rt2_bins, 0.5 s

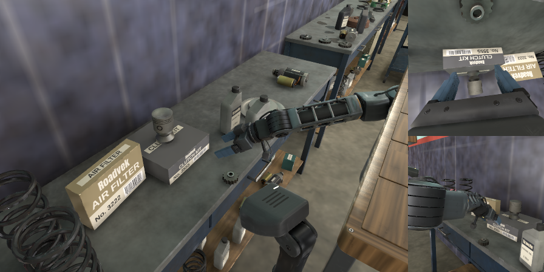R 800 -144 134, 75 26 -61, -33 94 -1, 82. Camera 397 501 759, 48 -63 -61, -80 -60 0

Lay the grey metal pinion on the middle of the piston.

0 65 121 85 128 129 127 33
